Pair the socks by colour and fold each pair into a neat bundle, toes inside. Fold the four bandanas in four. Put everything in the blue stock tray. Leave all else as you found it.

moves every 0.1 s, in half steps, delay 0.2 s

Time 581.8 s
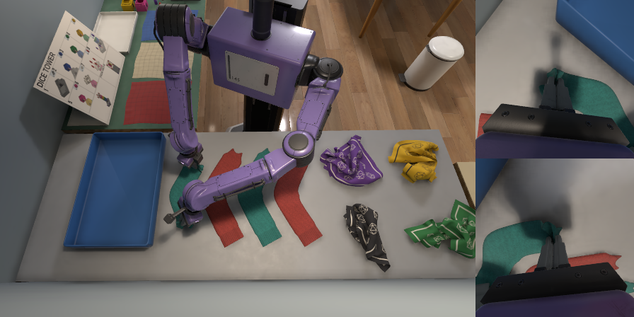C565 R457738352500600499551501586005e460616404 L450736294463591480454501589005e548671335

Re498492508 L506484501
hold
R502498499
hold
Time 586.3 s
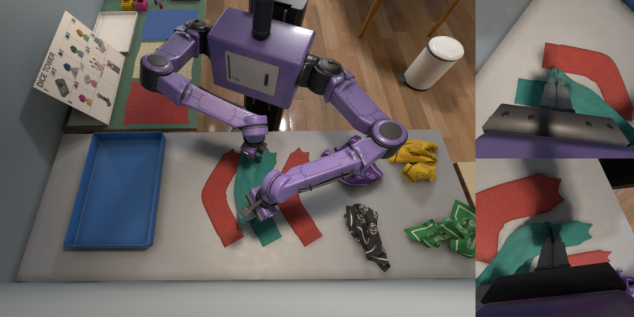C565 R514724353500600500551500586005e441649387 L509722295463591480454500589005e606663338

R528556498e530532484 L529556499
R533554499e533532484 L532554500
R536552499e537534484 L536552499
R537552501 L536552499
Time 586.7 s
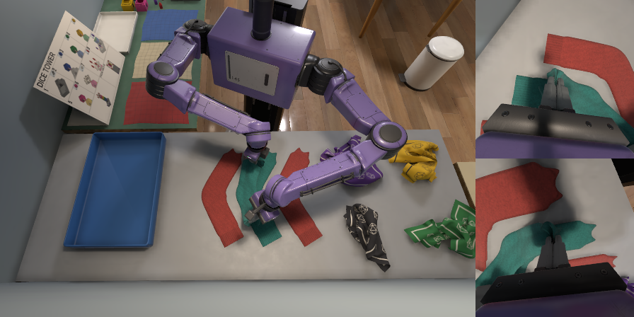C565 R518733353500600500551500586005e445654384 L512731295463591480454500589005e609666339

R532550500 L533552499
R526546499 L526548499
R519540499 L519540499
R513530501 L514530500
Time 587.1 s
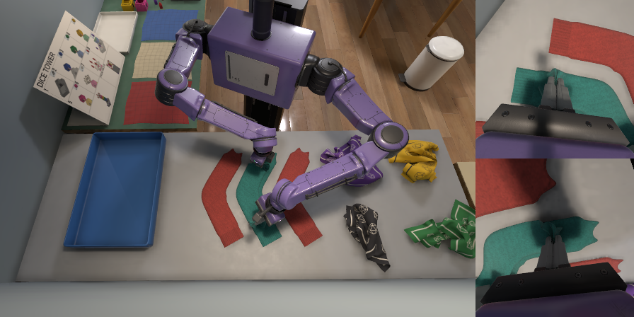C565 R524742352500600500551500586005e451659382 L518740294463591480454500589005e612669341

L507516500
R503508501
hold
L500502500
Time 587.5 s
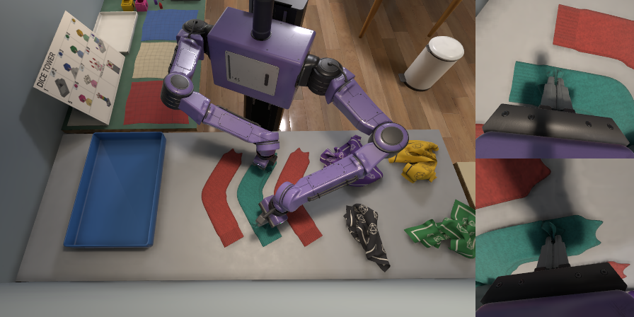C565 R526746352500600500551500586005e453661381 L520744294463591480454500589005e613670341

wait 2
R503502505500500500510 L502502496500500500510
R506502508500500500515 L504502492500500500515
R508502512 L506500488
R506502513500500500510 L507500485500500500510
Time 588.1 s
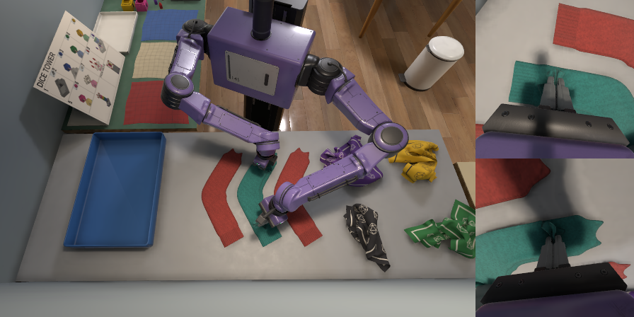C565 R526746353500600500551500586019e453661381 L520745294463591480454500589020e613670341

R507502514e500502500 L507500485
R507502514502500499510e502506499 L507500485500500500510
R507500514e502506499 L507500485
R507502514502500499510 L507500485500500500510
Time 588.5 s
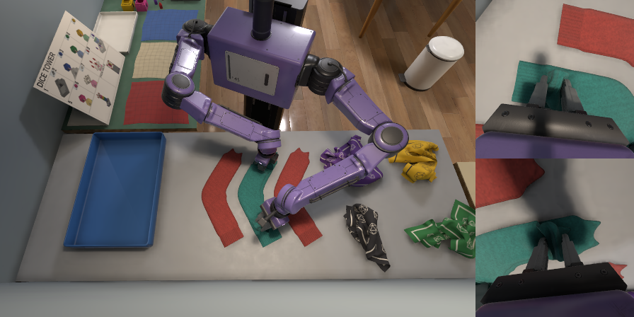C565 R527746355500600499551501586040e454661381 L522745292463591480454500589040e613671341

R507502514 L507500485
R507502514500500500510 L506500488500500500510
R507502514 L506502488
R506502513500500500510 L506502488500500500510
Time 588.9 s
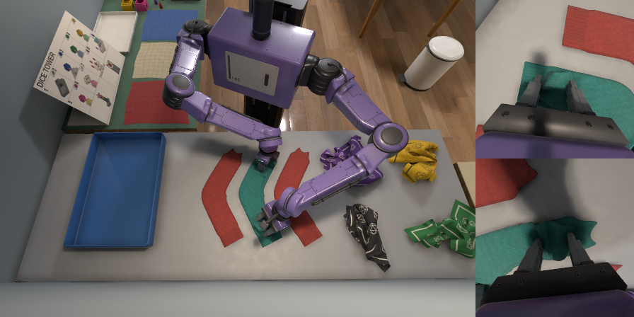C565 R528746357500600500551500586059e454660381 L523744290463591480454500589060e613671341

R507502514 L507502485
R506502513 L507500485
hold
hold
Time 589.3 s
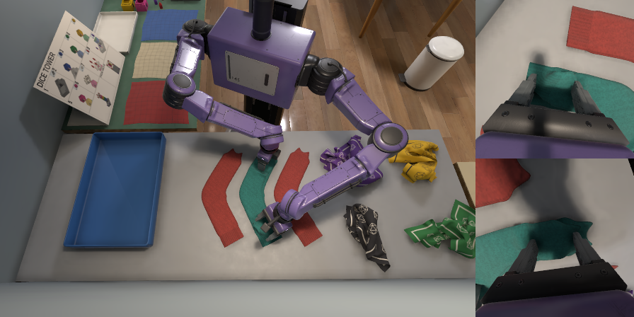C565 R529746359500600499551500586070e455660381 L524745288463591480454500589070e613671341

R502502503
hold
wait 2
R501492502 L500492500
R501482502 L500482500
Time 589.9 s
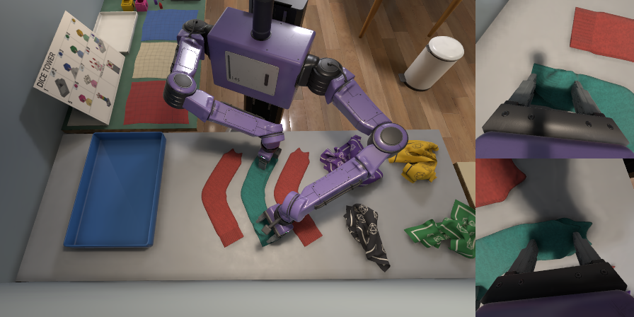C565 R530746359500600499551500586070e455660381 L524745287463591480454500589070e613671341

R500470500 L500468500
R500460500e491482504 L500458500
R500452500e495480503 L500452500
R500450500e493478505 L500452500
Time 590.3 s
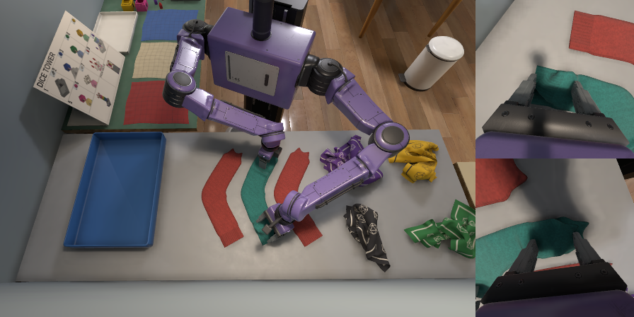C565 R530742360500600500551500586070e455657382 L524741287463591480454500589070e613669342

R498458501e496476505 L500458500
R498466501e498482504 L498466501
R498480501e499488503 L498478501
R500488500e498496501
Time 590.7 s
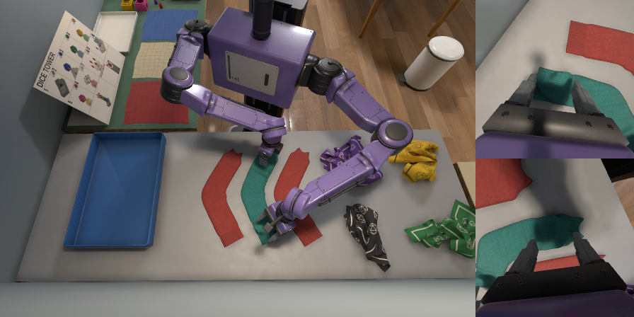C565 R530735360500600500551500586070e453654382 L524734287463591480454500589070e614667342

R500496500
hold
hold
R502510503498500501496 L509496496502500496500
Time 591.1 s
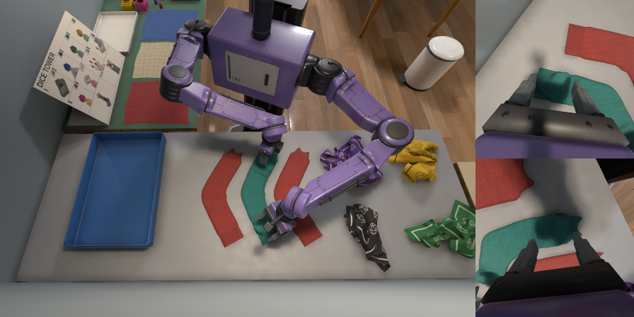C565 R530734360500600500551500586070e453653383 L524732287463591480454500589070e614667342

R505518507497500502489 L521492492504500492500
R506530513497498502500 L540484487508502487500
R509538516495498503496 L553480485510502483500
R507542514495498503500 L564476480511502480500
R506542513e515522494 L570478478511500478500
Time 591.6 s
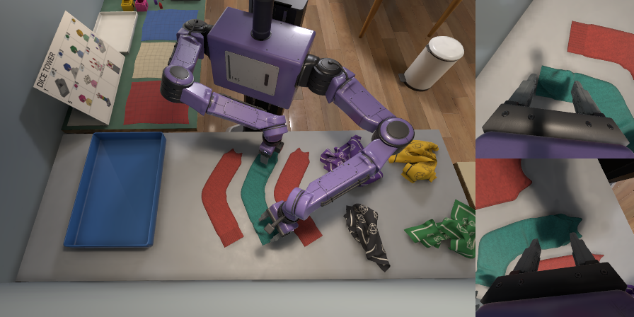C565 R531737361499600498551502586054e455654382 L528731286467593483454500589070e614665342

R506536508 L574480478511500478500
R502530503 L574482478510500479500
R500524500 L573484479509500482500
R500520500 L568486479509500484500
